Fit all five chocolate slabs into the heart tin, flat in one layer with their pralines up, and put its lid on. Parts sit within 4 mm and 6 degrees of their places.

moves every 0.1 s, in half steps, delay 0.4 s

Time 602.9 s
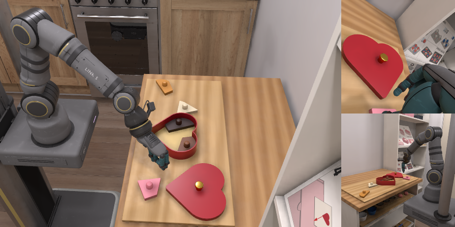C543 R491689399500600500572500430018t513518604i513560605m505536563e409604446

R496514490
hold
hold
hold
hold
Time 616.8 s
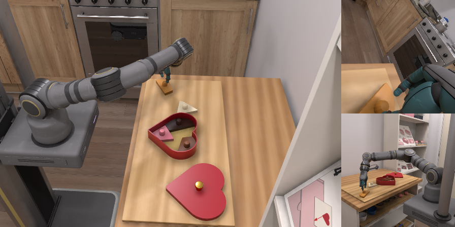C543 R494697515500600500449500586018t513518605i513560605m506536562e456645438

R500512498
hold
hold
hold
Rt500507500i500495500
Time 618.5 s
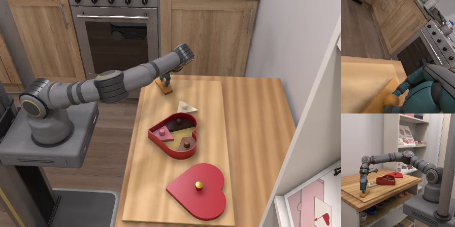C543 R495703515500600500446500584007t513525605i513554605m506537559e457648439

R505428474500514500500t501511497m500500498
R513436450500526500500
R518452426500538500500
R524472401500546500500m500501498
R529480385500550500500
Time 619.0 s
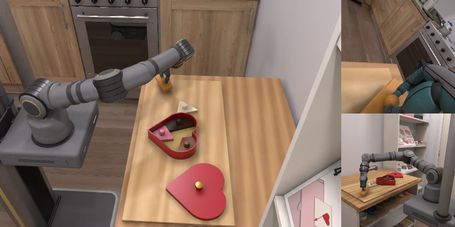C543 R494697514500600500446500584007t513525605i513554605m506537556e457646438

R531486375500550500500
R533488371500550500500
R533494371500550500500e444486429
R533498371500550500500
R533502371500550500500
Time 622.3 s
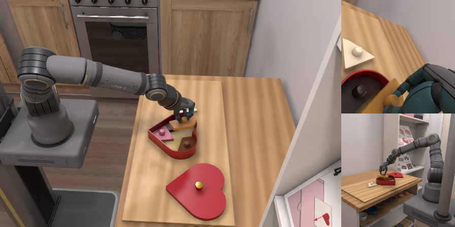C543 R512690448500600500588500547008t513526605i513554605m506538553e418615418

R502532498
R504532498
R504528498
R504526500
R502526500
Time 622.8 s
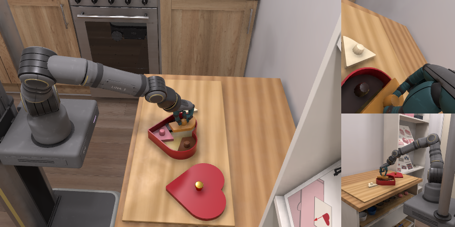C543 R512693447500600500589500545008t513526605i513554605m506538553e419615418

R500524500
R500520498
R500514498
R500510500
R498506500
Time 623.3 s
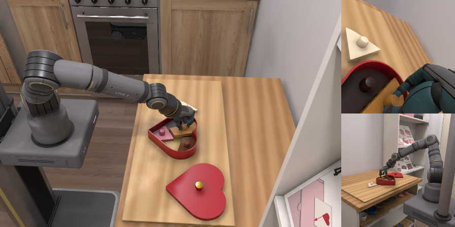C543 R512699447500600500589500545008t513526605i513554605m506538553e422617417

hold
hold
hold
hold
hold
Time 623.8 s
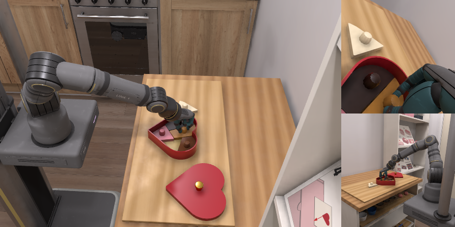C543 R512702447500600500589500545008t513526605i513554605m506538553e423618417

R500500498
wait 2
R502500498t500505499i501495499
R502498498t500499500i500499500
Ri500501500
R500496500t500499500i500502500
R500490500t500498500i500502500
R500482500
R500468500
R500456504t500497500i500502500m500499504e484494498
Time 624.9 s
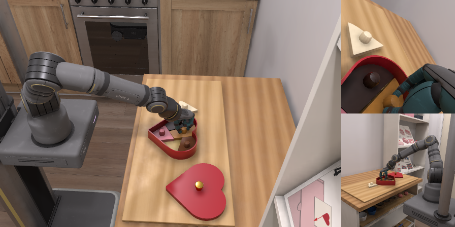C543 R512702447500600500589500545010t513524605i513555605m506538553e423618417

R503442522500490500500t500496500i500503500m500500505e488494498
R503438546500480500500i500503500m499500505
R506448580500466500500m499500505
R509468610500458500500m500500504
R509494626500452500500m500499503
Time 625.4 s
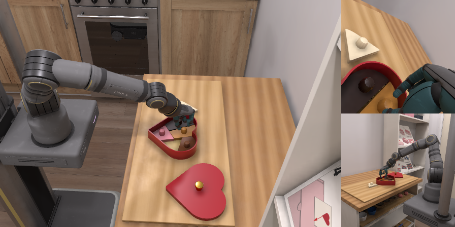C543 R512696447500600500589500545014t513521605i513558605m506537555e421617417

R509516626500450500500m500500502
R507530606500450500500
R506534580502448500500
R505526548502442500500
R503516522502432500500
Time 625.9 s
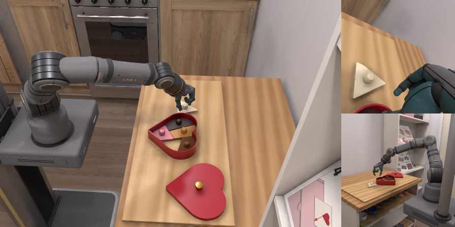C543 R514689466500600500575500567017t513519605i513561605m505536561e425618418

R500508506500422500500
R500506500500412500500
R500506500500408500500
R500506498500408500500
R500504498500418500500
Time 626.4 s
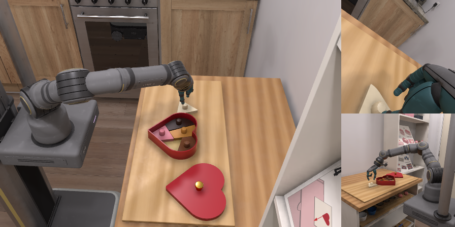C543 R514694480500600500541500591018t513518605i513561605m505537562e439630417

R498504498500434500500
R498502500500458500500
hold
hold
hold
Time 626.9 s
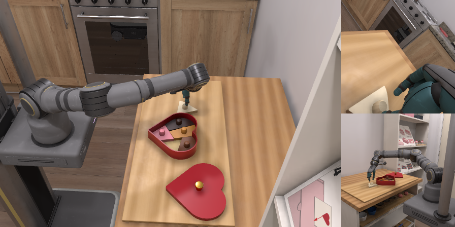C543 R515695480500600500480500598018t513518605i513561605m505537562e450645421

R500500498
hold
R500502498500494500500
R500504500500482500500
R500506500500474500500
R500506500500472500500
R500512500500478500500
R500518500
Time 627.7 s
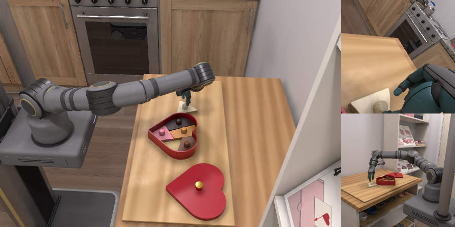C543 R514696480500600500466500594018t513518605i513561605m505537562e454648426

R500526500
R500532498
R500530498
hold
hold
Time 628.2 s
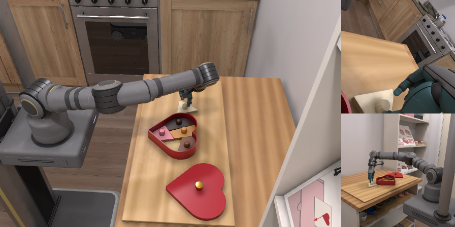C543 R514698480500600500452500588018t513518605i513561605m505537562e457651431

hold
hold
Rt500504500i500498500
Rt500506500i500496500
Rt500506500i500496500
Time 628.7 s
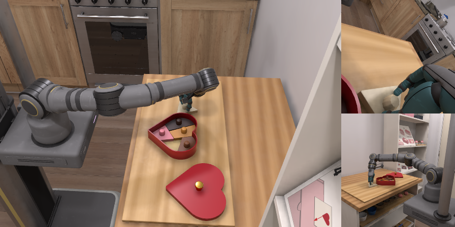C543 R514703480500600500451500587018t513518605i513561605m505537562e457653431

Rt500505500i500495500
Ri500495500
Rt500501500i500499500
Rt500505498i500496499
Rt501509497i501492498m500500497
Rt501511496i502490497
R500494498t501510497
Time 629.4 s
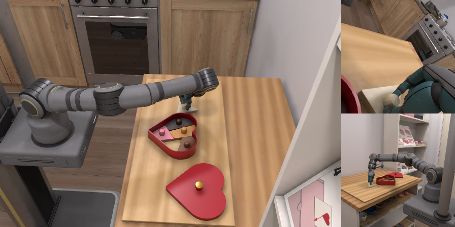C543 R514703480500600500451500587009t513525605i513556606m505537562e457653431

R500484498t500510497i501489497m500500497
R500466498i501490497e502494504
R498448500t501511497m500500497
R498438500
R498434496m500500498
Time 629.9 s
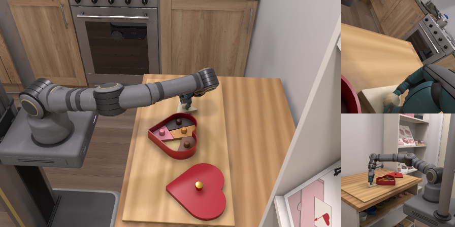C543 R514703480500600500451500587007t513526604i514555605m505537559e457653431

R496446482500508500500
R491460462500520502500t501510497m500500498
R482472434500534502500
R476476411500542500500
R467482389500548500500m500501499e421464392
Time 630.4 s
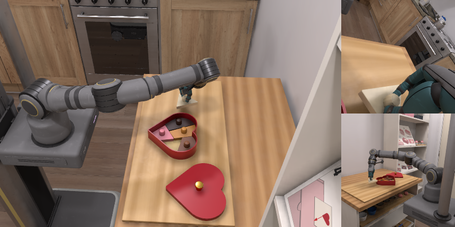C543 R514692480500600500451500587007t513527604i513555605m505537555e456650431

R463486377500550500500
R463494369500550500500
R463500369500550500500
R465506377500550502500
R469510391500550502500
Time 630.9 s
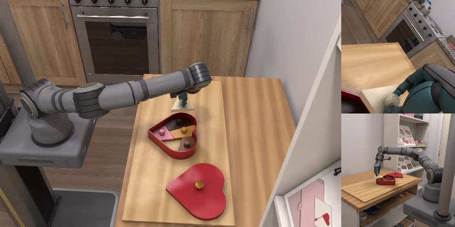C543 R510687464500600500475500597007t513527604i513555605m505537553e447643417

R476510413500550502500
R482510436500550500500e431482474
R489506462500558500500e438476486
R496504482500564500500
R498502494500576500500
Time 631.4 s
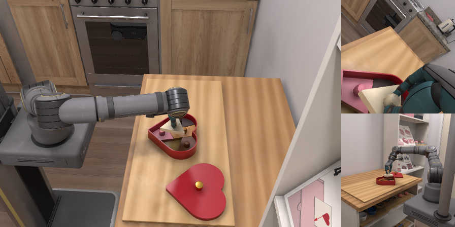C543 R503687439500600500511500599007t513527604i513555605m505538553e428637401

R500500500500582500500
R500500500500588500500
R500502502500590500500
R500502500500590500500
R500502500500592500500
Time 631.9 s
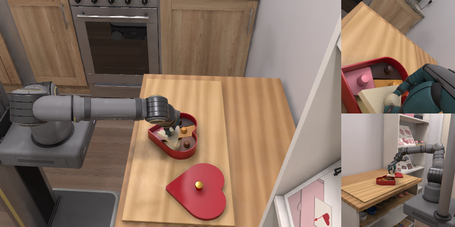C543 R501689432500600500554500584007t513527604i513555605m505538553e414631399

R502502500500592500500
R502504500500590500500
R500504500500590500500
R500502500500588500500
R500496500500588498500
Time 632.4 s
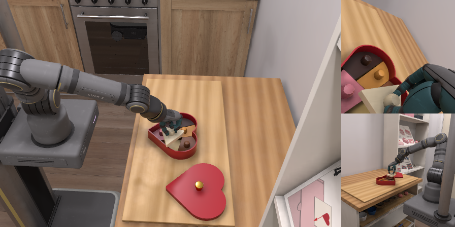C543 R501689432499600500594501535007t513527604i513555605m505538553e406614414

R502494500498586498500
R502496498498588498500
R504498496498590498500
R504498498498594498500
R504500498498592498500
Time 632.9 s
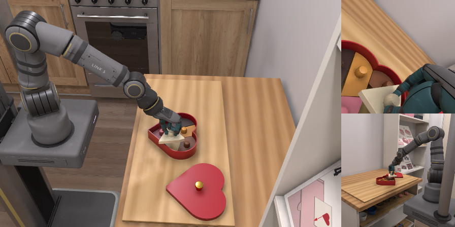C543 R501690433499600501596501473007t513527604i513555605m505538553e408604441

R502500500498582498500
R502502498500568498500t502510498
R500502498500544500500
R500502498500524500500
hold
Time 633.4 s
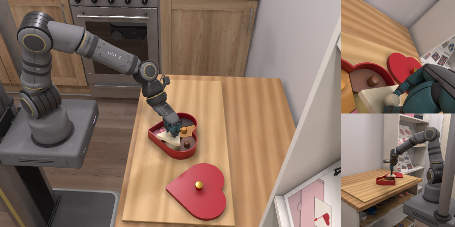C543 R501690432500600500561500421007t513527604i513555605m505538553e413605443

hold
R500498500
hold
R500502500
R498510502500498500500
